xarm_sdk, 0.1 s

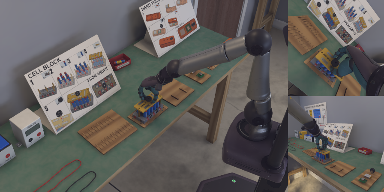R 535 75 96, -1 0 -100, 100 -2 -1, 37, tips 15 21 125, 24 72 126, 6 73 126, -10 40 66, -21 39 60. Base. Camera 24 1193 1235, 32 -67 -68, -89 -45 2
arm.set_servo_cartesian([535.2, 75.0, 95.9, -179.5, 0.2, 88.8])
arm.set_gripper_position(324)
arm.move_thumb(14.9, 21.2, 124.8)
arm.move_index(24.0, 72.5, 125.6)
arm.move_middle(5.9, 73.1, 126.0)
arm.move_ring(-9.6, 40.4, 66.1)
arm.move_little(-21.1, 38.9, 60.0)
base.move(0.0, 0.0, 0.0)

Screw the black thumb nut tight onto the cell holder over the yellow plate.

arm.set_servo_cartesian([536.1, 74.0, 97.2, -179.8, 0.1, 105.8])
arm.move_thumb(15.1, 20.7, 124.8)
arm.move_index(24.0, 72.9, 125.7)
arm.move_middle(5.9, 73.5, 126.1)
arm.move_ring(-9.6, 40.6, 66.1)
arm.move_little(-21.4, 39.3, 59.6)
